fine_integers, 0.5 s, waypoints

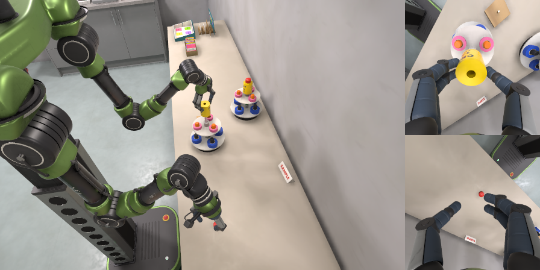R 444 -316 282, 0 1 -100, -68 73 1, 41, tips 0 -30 146, 12 29 146, -12 29 146. L 511 274 274, -1 0 -100, 81 59 -1, 44, tips 0 30 145, 12 -31 146, -12 -31 147. Base. Camera 438 -641 1044, 3 68 -73, 99 -13 -7
44420,-31575,28221,-11526,29221,133,4147,0,-2991,14559,1151,2875,14642,-1152,2857,14637,51130,27438,27437,-14259,-27871,73,4395,0,3009,14495,1151,-3082,14638,-1152,-3110,14670,0,0,0

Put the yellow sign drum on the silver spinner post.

44434,-31567,28226,-11524,29216,149,4209,0,-3057,14508,1151,2903,14649,-1152,2847,14643,51111,27414,24595,-14267,-27883,63,2900,0,1733,14207,1151,-2107,14441,-1152,-1932,14450,2,2,1
